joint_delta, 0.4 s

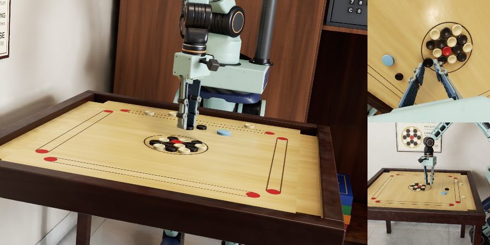R joints 24 39 31 104 -27 45 -46, 515 -3 54, -1 1 -100, 92 -40 -1, 29. Torso joints 204. Base. Camera 1981 273 428, -95 -18 -25, -22 97 11

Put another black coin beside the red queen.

R541548487429485519492494 B500500500
